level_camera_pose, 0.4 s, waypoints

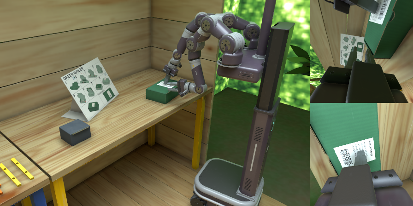R 83 734 1811, -33 94 5, -79 -30 53, 0. L 103 700 1655, -83 17 53, 15 98 -9, 27. Base. Camera 826, 0 45 90, 100 -1 0
R521683703467594505421470553000 L526675664417517553515598491027 B500500500

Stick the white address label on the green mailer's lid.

L514672649417517553515598491050 B500501500
